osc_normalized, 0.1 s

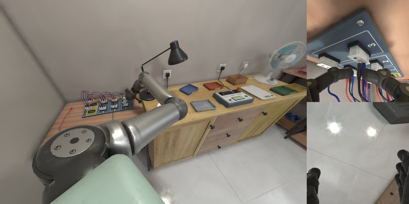R 323 -411 -6, 0 0 -100, 0 100 0, 126, tips 0 -75 145, 23 74 147, 0 74 147, -23 74 147. L 408 678 48, -26 59 -77, -92 -40 0, 12, tips 0 16 129, 23 -99 133, 0 -14 131, -23 -100 132. Base. Head 45 38. Camera 115 60 552, 55 56 -62, 71 -71 0

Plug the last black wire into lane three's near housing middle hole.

[0.000, 0.000, 0.000, 0.000, 0.000, 0.000, -1.00, 0.000, 0.000, 0.000, 0.000, 0.000, 0.000, 0.000, 0.000, 0.000, 0.000, 0.000, 0.000, -0.006, 0.004, 0.024, -0.005, -0.005, -0.001, 0.81, 0.000, 0.000, 0.000, 0.000, 0.000, 0.000, 0.000, 0.000, 0.000, 0.000, 0.000, 0.000, 0.000, 0.000, 0.000, 0.000, 0.000]
